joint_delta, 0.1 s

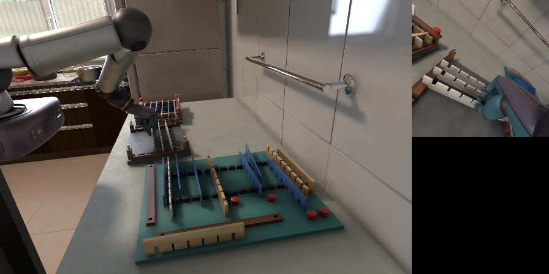R joints -10 79 60 114 53 -85 -45, 378 324 57, 9 0 -100, 100 -3 9, 0, tips 15 39 124, 16 54 125, 6 44 65, -10 41 58, -21 40 55. Torso joints 740. Base. Camera 490 -651 437, 10 91 -40, 99 -13 -6

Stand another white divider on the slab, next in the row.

R501495505502506499497501t500496500i499504500m500500500r500500500l500501500 B500500500
